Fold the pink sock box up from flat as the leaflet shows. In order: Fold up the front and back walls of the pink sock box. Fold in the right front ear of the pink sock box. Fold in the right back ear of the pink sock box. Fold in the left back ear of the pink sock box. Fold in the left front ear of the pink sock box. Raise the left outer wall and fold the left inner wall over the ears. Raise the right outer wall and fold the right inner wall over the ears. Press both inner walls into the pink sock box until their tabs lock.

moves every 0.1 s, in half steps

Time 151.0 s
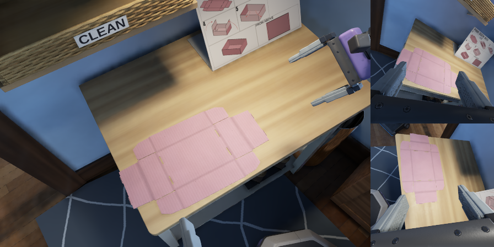C562 R557628343434575504457459581094e673612353 L483629264478549584581460544094e515610136

R500502500 L500502500
B504500494
B515500479
L499504504 B529499461
R495508509 B539498447
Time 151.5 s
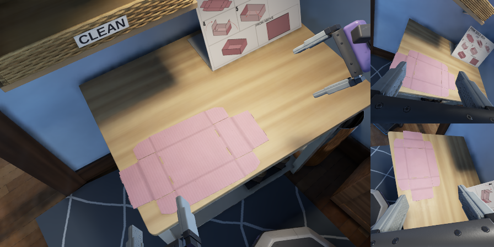C562 R560627350434575509464458583094e675612353 L480628277484548586584460538094e505610145

B542498444
L498506509 B538498450
B528499463
B513500482
L505496489
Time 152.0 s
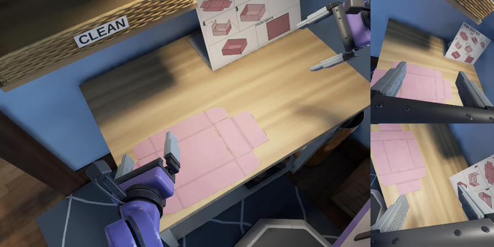C562 R565629367437575517475459588094e680612351 L475629306496549587588460526094e480609173

R502498489 L503498488
hold
hold
hold
hold
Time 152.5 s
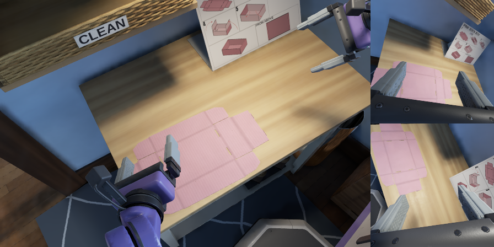C562 R564628366436575517475459588094e680612352 L475629304496549587588460526094e481610172

hold
R501500498
hold
hold
hold
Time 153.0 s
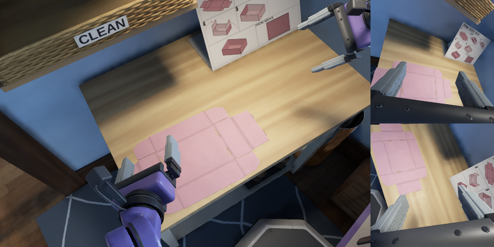C562 R565628366436575517475459588094e680612352 L476629304496549587588460526094e480610172

hold
R501504498 L501504498
R500512500e498506503 L500514500e499508502
R500528500e498520503 L500528500e499522502
R500542500e498536503 L501542503e499538502
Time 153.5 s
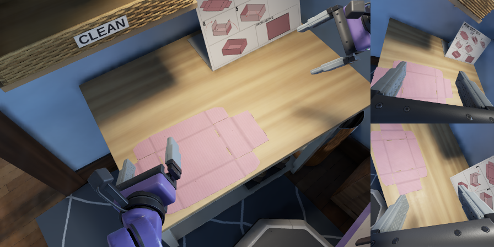C562 R565630366436575517475459588094e680613352 L476632304496549587588460526094e481611172

R500556500e498546503 L502554501e499548502
R500568500e499554502 L500566500e499554502
R500572500e500556500 L500570500e500556500
R500566500e499556502 L500566500e500556500
R500562500e498554503 L500564500e499556502
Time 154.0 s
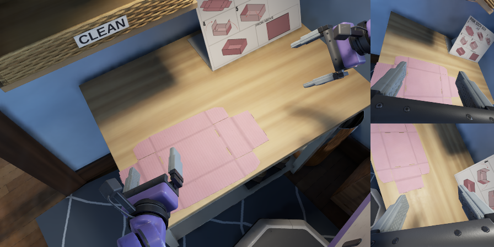C562 R565644366436575517475459588094e680625351 L476645304496549587588460526094e481623172

R500558500e498552503 L500560500e499554502
R500558500e498552503 L500558500e499554502
R500558500e498552503 L500558500e499554502
R500558500e498552503 L500558500e499554502
R500560500e498552503 L502560501e499554502
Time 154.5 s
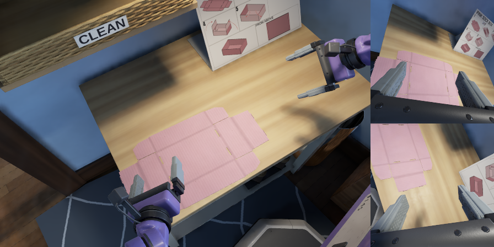C562 R565656366436575517475459588094e680638351 L476657304496549587588460526094e481635172

R500558500e498552503 L502558501e499554502
R500558500e498552503 L502558501e499556502
R500552500e497550505 L500552500e499554502
R500544500e494544506 L500542500e499550502
R500528500e494528506 L500528500e499532502
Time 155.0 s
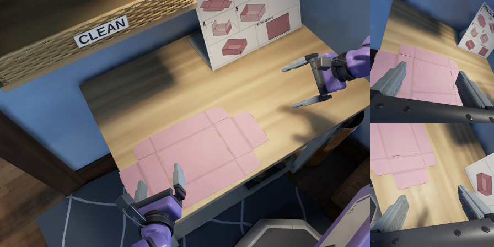C562 R565667366436575517475459588094e680649351 L476668304496549587588460526094e481647172

hold
hold
L500506500
hold
hold
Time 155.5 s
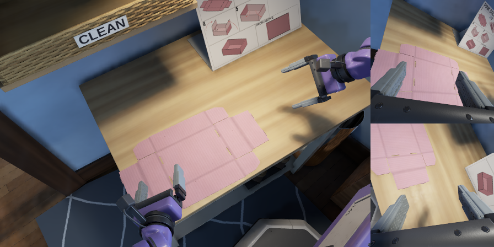C562 R565667366436575517475459588094e680651352 L476669304496549587588460526094e481650172

hold
R472516477492498495500 L506516520497514508500
R443526456484496487500 L513528542495528516500
R420536439479496484500 L516538560493538519500
R415538436478496483500 L514542564491540521500
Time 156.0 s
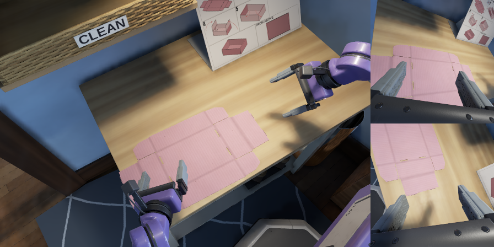C562 R555671359441581510471468590094e673641358 L478673311505552585594468513094e476642178

R415538433478496483500 L518542561491540521500
R417536432478496483500 L519540560492540523500
R416536431476494485500 L519540560492542523500
R416536431475494484500 L518540561493542522500
R419538438475494487500 L520540558493542519500
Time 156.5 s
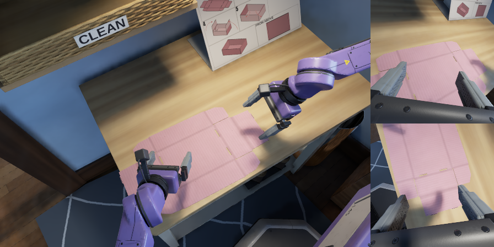C562 R538679345453588493465488593094e648623368 L481681324521559578598484485094e469632197

R424538444477492492500 L520538554494544517500
R439534458480486506500 L519534548495544516500
R452526471482482517500 L520532546493544515500
R464522482484478525500 L518530545493544515500
R469522485483478530500 L518530545493544515500
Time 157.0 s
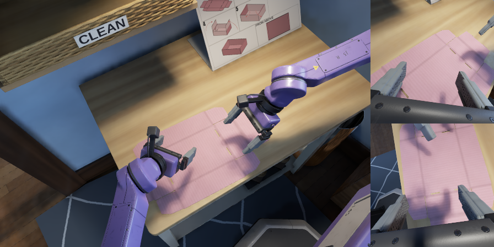C562 R526685337450583476455498589094e634626371 L485688334537567564589494455094e465634215

R470524488483478530500 L517532544494544513500
R470524488483478530497 L515534543494544513500
R470524488483476530500 L515534543494544513500
R472524489483476530500 L515532543493544515500
R472524489483478530500 L515532543493544515500
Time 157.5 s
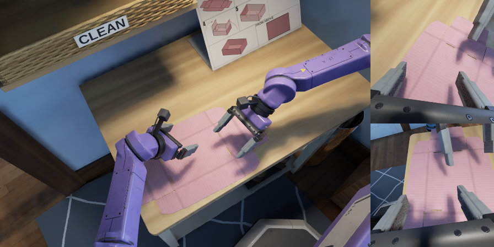C562 R520690334440567457440498580091e634638374 L488695343549574546570498429094e467637234

R475522491484480528500 L513528542493542515500
R483516494490486520500 L509522530496530509500
hold
R497504498
R499502497499500502500
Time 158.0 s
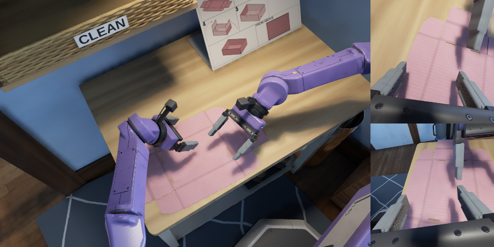C562 R517692333437558448434496575091e633646374 L490698348552577536557500418094e471639247

hold
hold
hold
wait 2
R500504500 L498504499
hold
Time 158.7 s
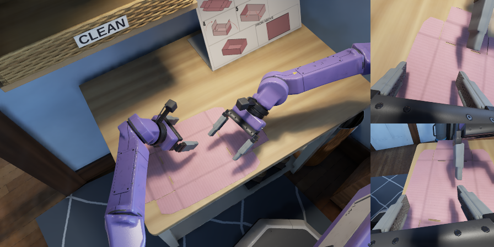C562 R517692333437557448434496575091e633647374 L490698348552577536557500418094e471639247

hold
hold
L500526500
L502548501
L503558499
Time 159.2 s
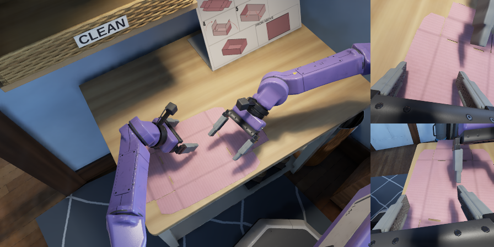C562 R517692333437557448434496575091e633647374 L490703348552577536557500418094e471641247

L502550501
L500538500
R498502496 L500528500
R480508483 L496522500499498502500
R460514467 L487522499499494502500
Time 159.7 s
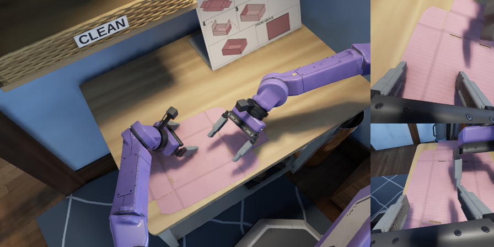C562 R516692331436557448434495575091e632647374 L490707348552577537557500418094e471644248

R441518455 L461522498499482502500
R437518450 L431522496499470502500
R434518451 L406522494499460502500
R434518451 L399522494499458502500
R434518451 L405524496499460502500e490492475
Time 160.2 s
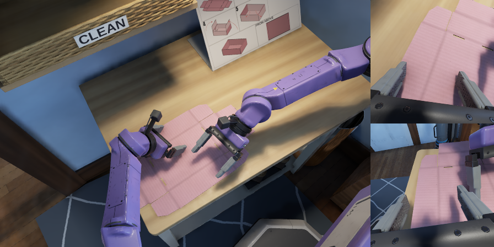C562 R503695320437557448434496575091e617647374 L477707348543577547573500432094e469644244

R438518453 L418524495499468502500
R455514466 L443524496498478503500
R475508484
hold
L490524501496496502500
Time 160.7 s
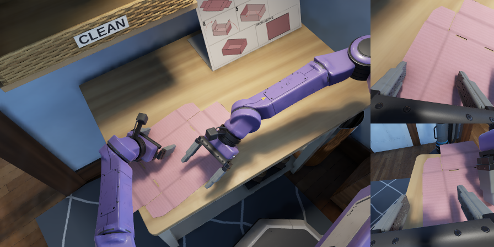C562 R497697315437557448434496575091e607646372 L469707347538577552580500441094e468644241

hold
hold
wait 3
R494506506
R491508506
hold
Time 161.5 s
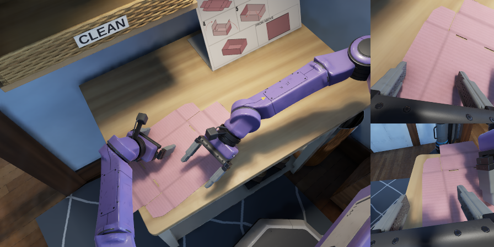C562 R496697315436557448434495575091e607646372 L469707347538577552581500441094e468644241

hold
hold
R493518503500502500500 L493502500503506495500
R492530502500504500500 L496482502509514487500
R490540501500506500500 L498472511515522481500
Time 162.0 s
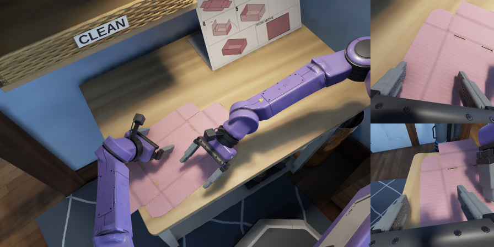C562 R495700315436557449435496576091e606647371 L468706347544573552578498437094e468645241

R491540499500506500500 L500468522517526478497
R498536499 L497482534517528478500
R500534500 L495500542517526478500
R500530500 L494524539514520483500
R496524502 L497540527510512488500
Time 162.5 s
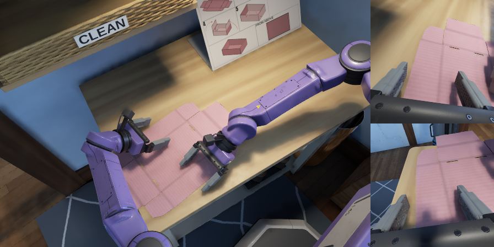C562 R494706315435557450437496578091e605650371 L468704354564559549564495423091e475654256

R492514509 L504534505506506494500
R486514517 L509522489
R479514525501502498500 L512512482502500501500
R476512530501502498500 L514510478
R479508525498504496500 L511506483504500505500
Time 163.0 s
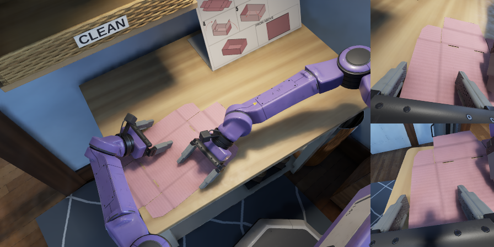C562 R493706317436557448436498577093e604654370 L469706353564557551563498423093e475657255

R485504519492504490500 L510502485511500509497
R484498521483504482497 L511496483518502516500
R482494524475504477500 L512492482525502521500
R480490528470506473500 L516490479528504523500
R480490528471506474500 L516490479525502521500
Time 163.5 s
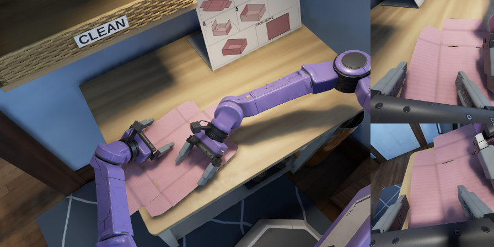C562 R492704318445556438437521574093e602657369 L470703351555555563562523425092e469655242

R489498517491506492500 L505500492506502506500
R501510503514506511500 L492512505482502488500
R515522495531506525500e531466515 L478526512465504473500
R527528496536504528500e532454516 L471530512460502470500
R529526502531502525500e534460514 L468526501467500474500
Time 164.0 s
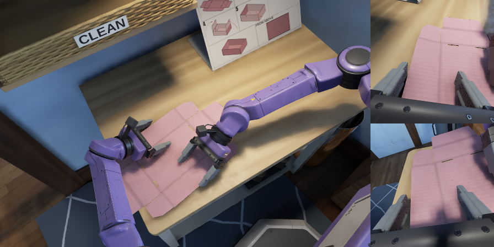C562 R494706318438557446437505578090e604654370 L467705352562557554563506422090e472656249

R528522508522500517500 L473520494476500482500
R518518509513500509500 L483516494487500491500
L491512496
hold
hold
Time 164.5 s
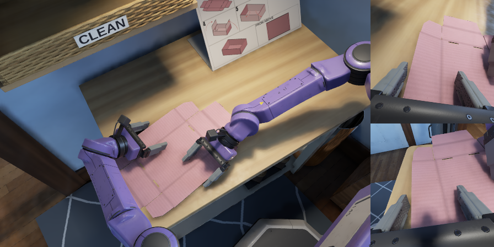C562 R496706318434556450438496579090e608652372 L465706351566556550562497422090e477658259

R502508508504496498500 L494502491494496501500
R499502513504494498500 L497494486496494500500
R495492518506494499500 L500484481494494498500
R491482521 L506474483
R488466518505498503500 L511466486497500498500
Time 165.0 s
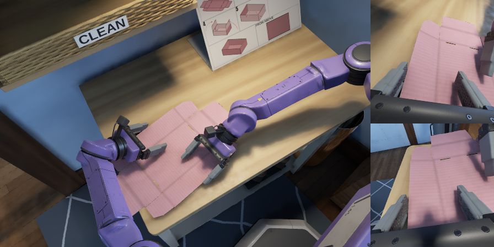C562 R496705320436557449436496577091e608652372 L465703349564557551564495424091e473655252

R484458521507500504484 L514464485497500498484
R480454523 L516464482
R476460530505502503469 L521468478497502498460
R474476533 L525488476495504497474
R473496535502502501478e497492501 L522504476495502497476e487478465
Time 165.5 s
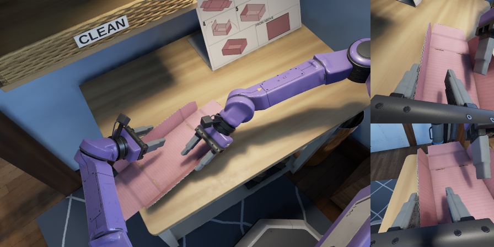C562 R493695324435557450435494576036e608649372 L468695345564557551565495424036e469650244

R475504531e488496497 L522508476
R474518533e486506496 L525516473
R472528536e484512495 L527522470
R469530537e481520493 L528528468498502499500
R472532532 L525532469
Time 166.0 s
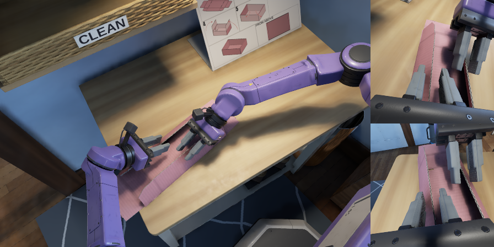C562 R487698331435557450436494576029e605652371 L474698339565557550564494424029e466649236

R478534526 L521534475
R485530519 L514530483
R492522512
R502506501 L500508500
R511490490504502500509 L491492511493502496508
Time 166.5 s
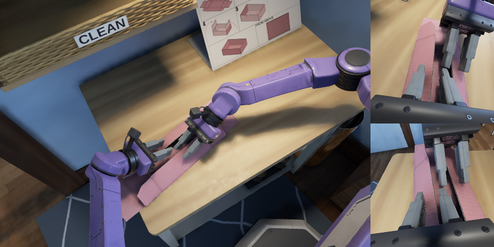C562 R486700332435556449436494576029e603655370 L475699338565556551565495424029e466649233

R521480478 L480482523
R529476466 L471478534496502500503
R534482458 L465482544
R538490453 L462492547
R527496465 L472498536
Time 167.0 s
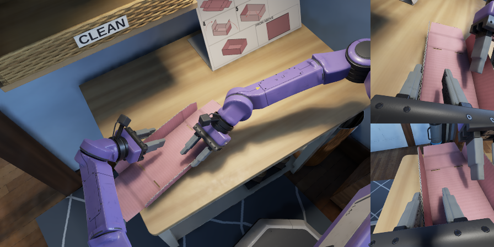C562 R492696324434557451436492577038e607649372 L468696345566557549564493423040e469649244

hold
hold
hold
R501502498
hold
hold
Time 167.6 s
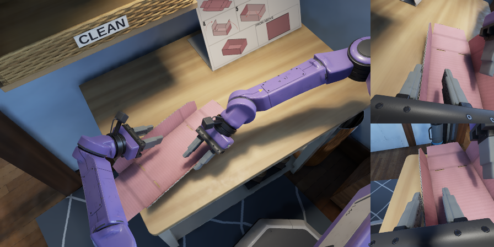C562 R493696323434557451436493576038e608648372 L467696347566557549564493423040e470650247

hold
R503502499 L502504501
R504500498
hold
hold
hold
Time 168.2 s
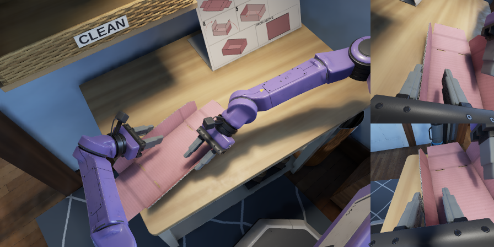C562 R494696323434557451436493576038e609648372 L467696347566557549564493423040e470650247

R503504502501500498500 L501498498
R524506518509502494500 L507468493501498503500
R549510534518502488500 L514442483503496507512
R567510548524502485500 L532454461503496509500
R573510549526502481500 L550496444502496511522
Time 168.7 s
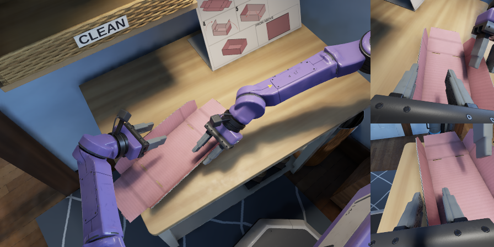C562 R502697328438566457436489576038e613642373 L471689343562559551565497424066e468645240

R571514553526502481500e548438500 L558546440502496508500
R566518557527502480500 L551578450502496508500
R560526562529502481500 L535592468
R555530566529502481500 L520588484
R550536570529502481500 L506572494
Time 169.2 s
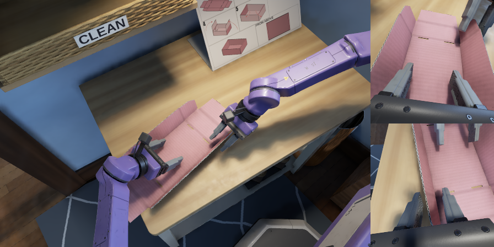C562 R515701341447581473436482574038e622632373 L479704335558562553567500426070e465649227

R543536570526502481500 L501552498
R519520562519500486500 L500530500
R492504552 L499524497
R456492543
R432488535
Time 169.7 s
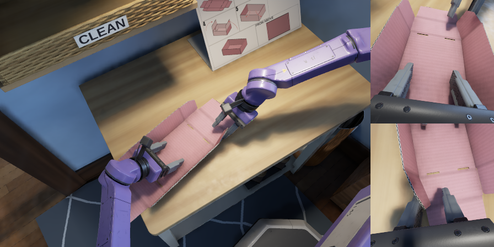C562 R516703353453586482434479572038e621630372 L479706335559560554567500426070e465651227

R418486516
R418488495
R427492472
R442498458
R464508446
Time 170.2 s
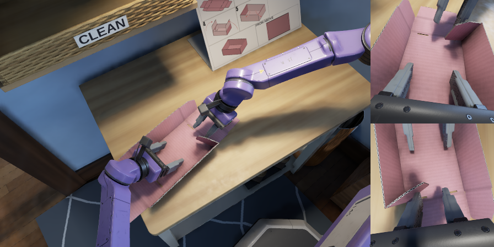C562 R501700349453587482434480572038e607630369 L479706335559560554567500426070e465651227

R480514442
R499518447
R506518461
R502508494
R493496529
